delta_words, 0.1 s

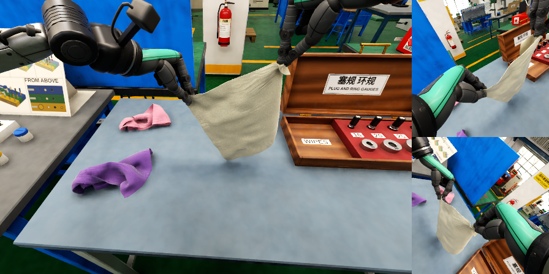R 145 123 333, -13 97 22, -50 -26 82, 0, tips 16 43 124, 24 49 125, 7 45 124, -10 43 56, -22 41 51. L -41 214 353, 44 90 2, -30 17 -94, 0, tips 15 -38 126, 23 -49 125, 5 -44 124, -10 -43 56, -22 -42 51. Base. Head 4 36. Camera 444, -1 70 72, 100 1 0

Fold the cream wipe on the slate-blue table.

R right 1 down 6 near 7 tipaway 0t502521491i496488495m498493496r500500500l500500500 L left 6 up 15 near 7 tipaway 3 ccw 1 tipleft 5t501476491i498508497m500506497r500500500l501501501 B500500500
